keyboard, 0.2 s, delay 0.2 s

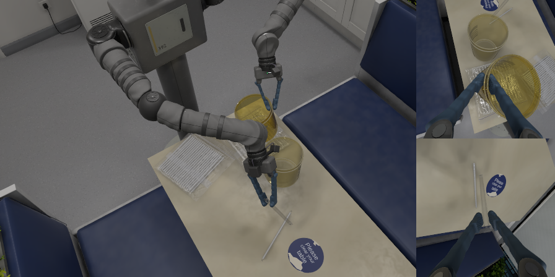R 58 1160 522, 17 79 -59, 84 -43 -34, 13. L 102 1132 908, 5 84 -54, -100 0 -9, 4. Camera 2092, -11 82 56, 99 13 0

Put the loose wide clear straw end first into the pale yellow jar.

R> a4 r2 w5 j1 x3 L> x1
